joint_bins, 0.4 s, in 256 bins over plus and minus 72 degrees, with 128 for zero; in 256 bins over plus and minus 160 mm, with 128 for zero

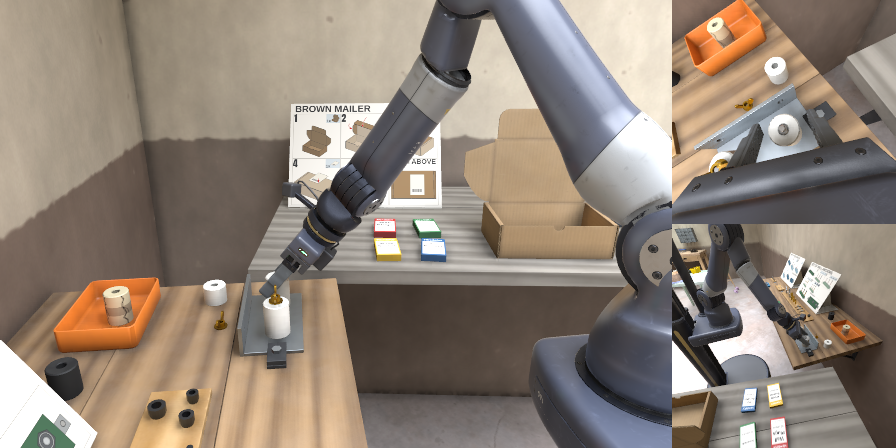R joints 46 47 96 92 17 68, 492 -351 858, 61 -21 -76, -34 -94 -1, 65. Torso joints 488. Base. Camera 482 437 1253, -11 -93 -35, -99 13 -1

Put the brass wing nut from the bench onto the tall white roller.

126 118 125 68 130 169 151 128 128 128 128
